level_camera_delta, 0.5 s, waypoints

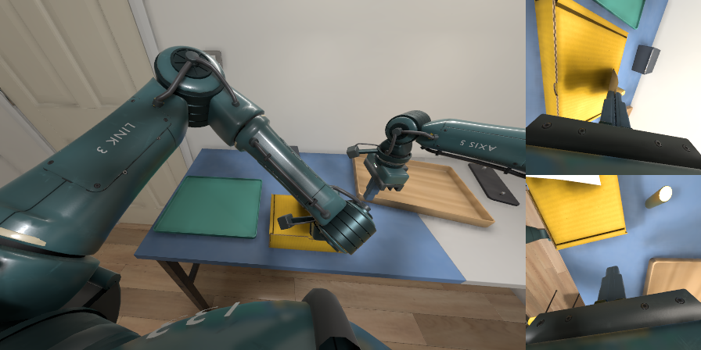R 305 370 348, 0 100 0, 7 0 100, 0. L 135 361 308, 6 65 76, 6 -76 65, 0. Base. Head 17 40. Camera 502, 0 64 77, 100 0 0

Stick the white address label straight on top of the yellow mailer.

R387512507 L499541484500500500501 B500500500 E500500
